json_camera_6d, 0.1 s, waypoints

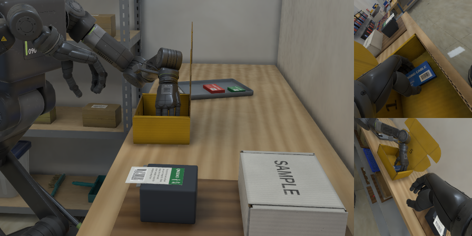R -226 -71 1086, 14 91 40, 83 -33 45, 25, tips 15 27 125, 21 67 125, 4 67 125, -13 67 121, -27 69 109. L -45 32 1353, 0 95 32, 3 -32 95, 50, tips 15 -12 124, 21 -77 125, 4 -78 125, -12 -78 122, -27 -90 109. Base. Camera 1302, 1 -95 -32
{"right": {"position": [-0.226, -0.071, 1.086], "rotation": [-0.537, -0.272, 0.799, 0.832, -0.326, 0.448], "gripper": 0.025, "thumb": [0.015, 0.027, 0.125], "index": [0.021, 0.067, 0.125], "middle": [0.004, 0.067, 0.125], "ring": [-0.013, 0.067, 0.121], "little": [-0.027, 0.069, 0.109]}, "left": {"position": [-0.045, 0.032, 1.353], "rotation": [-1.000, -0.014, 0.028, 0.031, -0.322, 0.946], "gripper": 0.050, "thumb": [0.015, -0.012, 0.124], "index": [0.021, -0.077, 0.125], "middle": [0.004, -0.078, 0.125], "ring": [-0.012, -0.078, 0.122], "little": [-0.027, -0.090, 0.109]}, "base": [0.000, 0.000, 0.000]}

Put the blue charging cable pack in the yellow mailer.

{"right": {"position": [-0.226, -0.071, 1.085], "rotation": [-0.542, -0.270, 0.796, 0.829, -0.329, 0.453], "gripper": 0.025, "thumb": [0.015, 0.027, 0.124], "index": [0.021, 0.067, 0.125], "middle": [0.004, 0.067, 0.125], "ring": [-0.013, 0.068, 0.122], "little": [-0.027, 0.069, 0.109]}, "left": {"position": [-0.044, 0.032, 1.353], "rotation": [-1.000, -0.010, 0.019, 0.021, -0.316, 0.949], "gripper": 0.052, "thumb": [0.015, -0.011, 0.125], "index": [0.021, -0.079, 0.125], "middle": [0.004, -0.079, 0.125], "ring": [-0.012, -0.079, 0.122], "little": [-0.027, -0.092, 0.108]}, "base": [0.000, -0.001, -0.001]}
